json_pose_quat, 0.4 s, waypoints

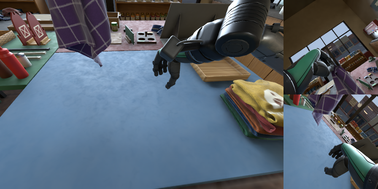R 495 -113 152, 14 4 -99, 93 35 14, 44, tips 15 17 124, 21 77 126, 4 77 125, -13 77 122, -28 79 109. L 600 114 583, 80 -19 -58, -56 12 -82, 0, tips 16 -45 122, 21 -56 125, 4 -55 124, -12 -52 122, -28 -53 109. Base. Head -6 30. Camera 204 -10 379, 70 -9 -71, -10 -99 3
{"right": {"position": [0.495, -0.113, 0.152], "rotation": [0.046, 0.568, 0.820, 0.055], "gripper": 0.044, "thumb": [0.015, 0.017, 0.124], "index": [0.021, 0.077, 0.126], "middle": [0.004, 0.077, 0.125], "ring": [-0.013, 0.077, 0.122], "little": [-0.028, 0.079, 0.109]}, "left": {"position": [0.600, 0.114, 0.583], "rotation": [0.284, -0.555, 0.693, -0.362], "gripper": 0.000, "thumb": [0.016, -0.045, 0.122], "index": [0.021, -0.056, 0.125], "middle": [0.004, -0.055, 0.124], "ring": [-0.012, -0.052, 0.122], "little": [-0.028, -0.053, 0.109]}, "base": [0.000, 0.000, 0.000], "head": [-0.105, 0.521]}

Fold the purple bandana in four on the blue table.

{"right": {"position": [0.495, -0.112, 0.152], "middle": [0.004, 0.076, 0.125], "ring": [-0.013, 0.076, 0.122], "little": [-0.028, 0.078, 0.109]}, "left": {"gripper": 0.001, "thumb": [0.017, -0.055, 0.118], "index": [0.020, -0.048, 0.122], "middle": [0.004, -0.054, 0.123]}}
